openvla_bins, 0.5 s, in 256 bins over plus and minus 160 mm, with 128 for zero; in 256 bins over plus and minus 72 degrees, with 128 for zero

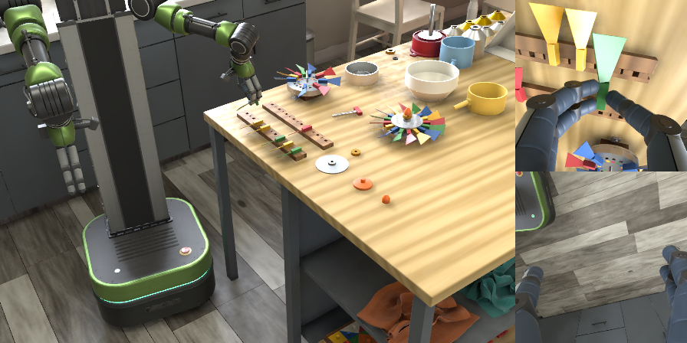R -436 -2 1402, 6 82 57, 35 52 -78, 126, tips 0 -75 146, 12 74 147, -12 74 147. L -18 -246 1984, 28 81 52, -55 -31 78, 7, tips 0 13 145, 12 -11 147, -12 -11 146. Base. Camera 1810, -6 -82 -56

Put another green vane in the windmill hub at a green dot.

129 128 128 128 128 128 255 128 128 128 128 128 128 128 128 128 198 88 154 116 89 101 0 128 128 128 128 128 128 128 128 128 128 128 128
